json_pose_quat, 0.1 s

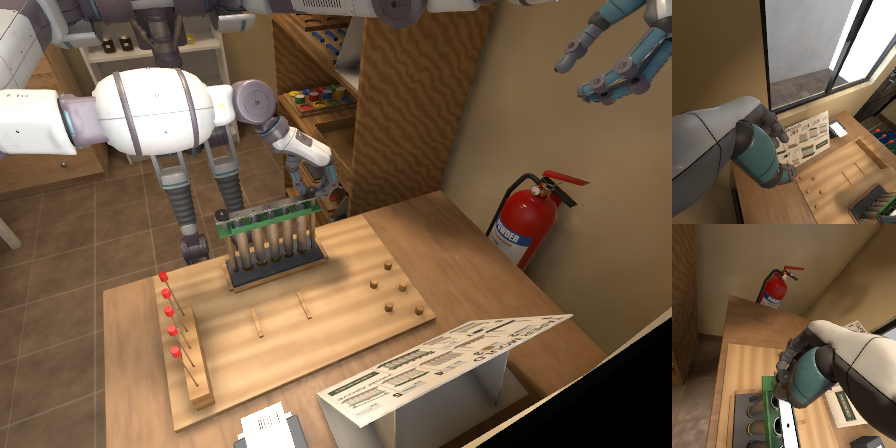R 510 228 245, 0 0 -100, 49 87 -1, 20, tips 21 37 152, 33 77 153, 9 79 154. L 809 542 596, -26 -47 -85, -96 21 18, 42, tips 22 -27 153, 30 -89 155, 6 -89 154. Base. Camera 1145 -17 807, -63 32 -71, 41 91 4
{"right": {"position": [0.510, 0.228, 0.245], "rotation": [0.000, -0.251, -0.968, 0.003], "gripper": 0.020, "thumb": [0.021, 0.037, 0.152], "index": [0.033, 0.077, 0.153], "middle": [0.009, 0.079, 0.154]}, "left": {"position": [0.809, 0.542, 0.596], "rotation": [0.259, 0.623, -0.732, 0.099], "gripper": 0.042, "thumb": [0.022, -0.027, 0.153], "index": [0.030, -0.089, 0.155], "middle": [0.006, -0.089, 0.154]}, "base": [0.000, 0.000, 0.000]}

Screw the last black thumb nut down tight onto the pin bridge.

{"right": {"position": [0.511, 0.229, 0.246], "rotation": [-0.003, -0.425, -0.905, -0.002], "gripper": 0.005, "thumb": [0.023, 0.052, 0.148], "index": [0.032, 0.072, 0.152], "middle": [0.008, 0.071, 0.151]}, "left": {"position": [0.809, 0.541, 0.596], "thumb": [0.022, -0.026, 0.153], "middle": [0.006, -0.090, 0.155]}}
